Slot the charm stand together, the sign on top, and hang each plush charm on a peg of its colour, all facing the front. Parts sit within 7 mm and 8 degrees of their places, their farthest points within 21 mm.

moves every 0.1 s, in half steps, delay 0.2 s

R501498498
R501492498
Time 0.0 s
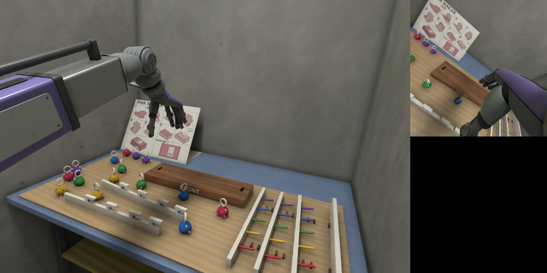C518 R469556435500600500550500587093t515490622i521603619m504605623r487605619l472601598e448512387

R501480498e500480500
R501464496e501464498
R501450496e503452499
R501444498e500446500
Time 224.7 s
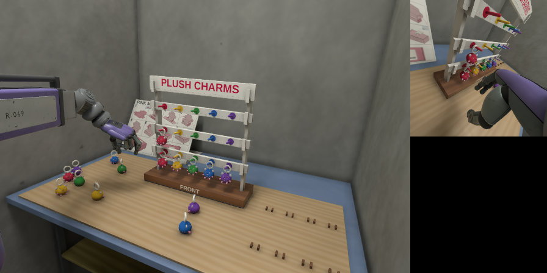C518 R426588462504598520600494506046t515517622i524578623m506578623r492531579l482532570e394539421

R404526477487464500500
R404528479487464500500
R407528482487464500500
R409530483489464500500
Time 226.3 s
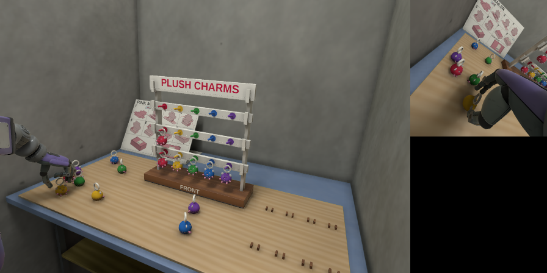C518 R371616453498600503564500577046t515517622i524578623m506578623r492531579l482532570e365558405

hold
R504512501
R504526501498498499500t500502500i500498500m500498500
R504534501t500505500i500494500m500494500
R503530499499500502500t500509500i500493500m500491500
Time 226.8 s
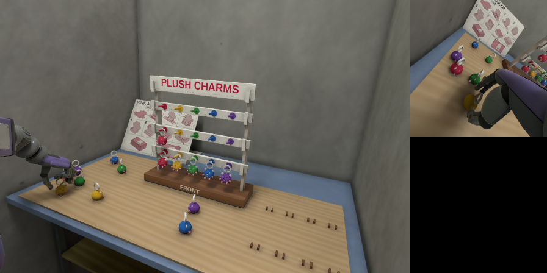C518 R371618453497600502564500577046t515517622i524578623m506578623r492531579l482532570e365559406

R503518499t500509500i500493500m500495500
Rt500503500i500494500m500494500
R501500498t500500499i500497499m500498499
Rt501505498i499496499m500496499r500500497l500500499
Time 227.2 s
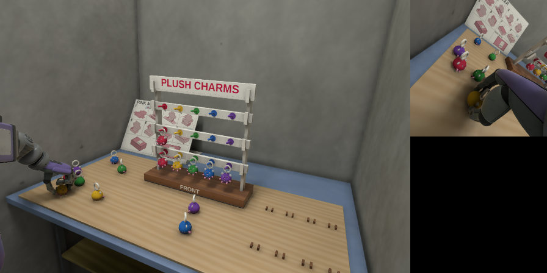C518 R372623454497600502564501577033t515523622i524571623m506572623r492531579l482532570e365563406

Rt501511497i499495499m500495498r500499496l501499497
Rt501513497i499494499l502499496
Rm500495498r500499496l502499496
Rt501507498i499495499m500496499r500499496l502499496
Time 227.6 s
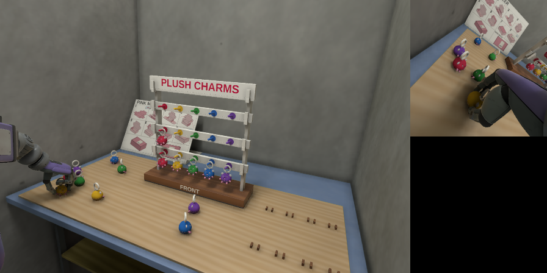C518 R371623454497600502564501577032t515524621i524570623m506570623r492531576l482531568e365564406

Rr500499496l501499496
Rr500499496l501499496
R503498499500502500500t500508499r500499496
R503498499500512500500r500499496l500500498
R500496500500526500500r500499496
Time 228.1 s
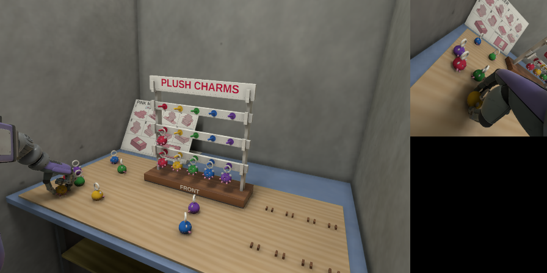C518 R372623454497600502564501577032t515523621i523570623m506570622r492529571l484530561e365564406

R500496500500546500500
R501496498500564500500m500497499r500500496l500501499
R501496498500574500500t501509497m500496499
R501498498500576500500t501511497i500494499l500501499
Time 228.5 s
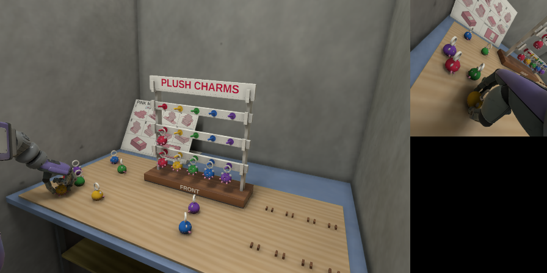C518 R371622454497600503585501553032t515523622i523570623m506570623r492528568l483530559e359564412

R500500500498576499500t501512497m500495499r500500497l500501499
R500502500498572499500i500493499r500500497
R502502501498558499500
R503502499498538499500r500500498l501500500
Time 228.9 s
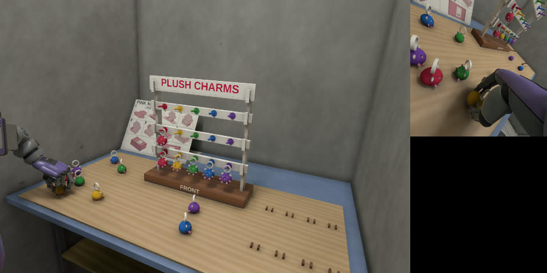C518 R371623454499600504600501502031t515524621i524570623m506570623r492528565l483531557e353564425

R501500498500520500500t501509498i499494499
Rt500508499i499495500m500496499
Rt501509498i499494499
Rt501510497i499493499m500495498
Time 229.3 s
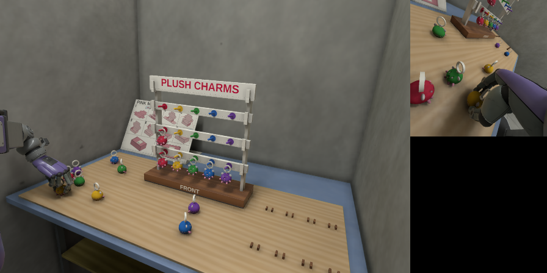C518 R372623454500600504599500484031t515524621i524570623m506570623r492528564l483531557e352565430

Rt501508498i499495499m500496499
Rt500503500i500498500m500499500
Rt500499500i500501500m500501500r500500501
Ri500501500r500500501
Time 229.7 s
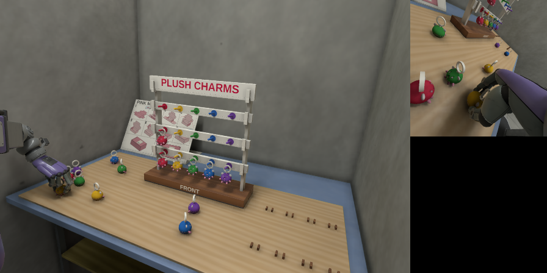C518 R372623454500600504599500484032t515524622i524570623m507570623r492528564l483531557e352565430

Rt500499500i500501500m500501500r500500499
Rt500499500i500501500m500501500r500500499
Rt500497500i500503500m500503500
Rt500494500i500508500m500508500r500500503l500500502
Ri499507500m499509500r499500503l499500505
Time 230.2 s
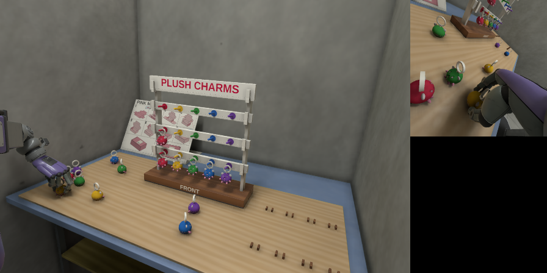C518 R371623454500600504599500484035t515522622i525572623m507572623r493528565l483531557e352565430

Ri499504500m500505500r499502509l499501510
Rm500501500l500500506
Rr500501504
Rt500498500i500501500m500501500r500501503l500501502
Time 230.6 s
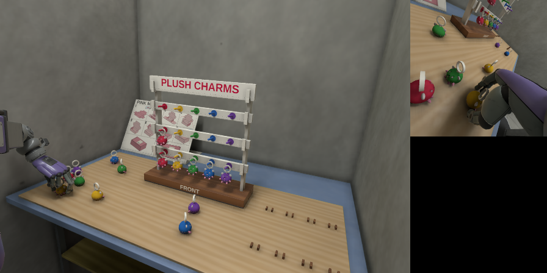C518 R371623454500600504599500484048t515517622i524579623m506580623r492529569l482531561e352565430

R501498498504498499500r500501503l500501502
R501498496509498499500l500501502
R501498496517496500500r499501503l500501505
R502500494522494499500
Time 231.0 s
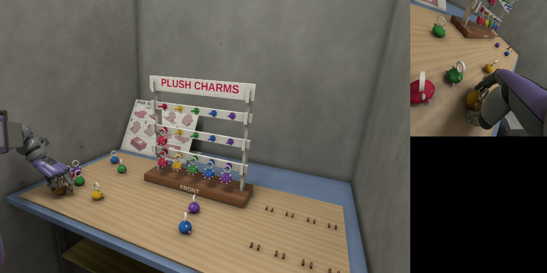C518 R371623454500600505599500484050t514515622i524580623m506580623r492530575l482532566e352565429

R501500492526492499500
R501498492529492497500
R500498494529492497500
R500500494529492497500
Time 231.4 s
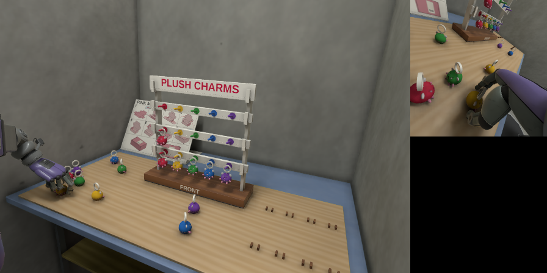C518 R371623453501598522599501489051t514515622i524580623m506581623r491532579l482532570e352566418

R500500494528492499500
R500498494528492499500
R503500492529492497500
R502500494526492499500
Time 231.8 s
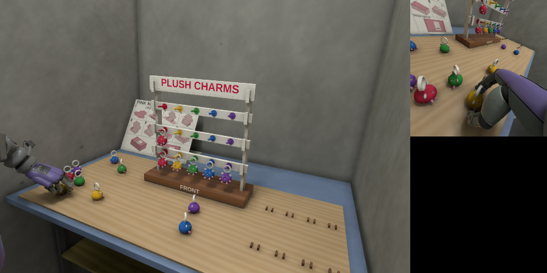C518 R371623453501591541600501495051t515515622i524580623m506581623r491532579l482532570e353569407

R502500494520494498500
R501500496513496498500
hold
R501498498502500501500
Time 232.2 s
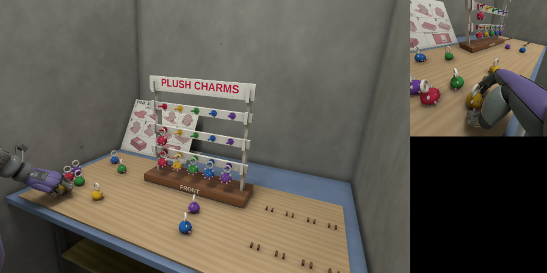C518 R371623452500583556600500501051t515515622i524580623m506581623r491532579l482532570e353572400

hold
hold
hold
R501500503500504500500
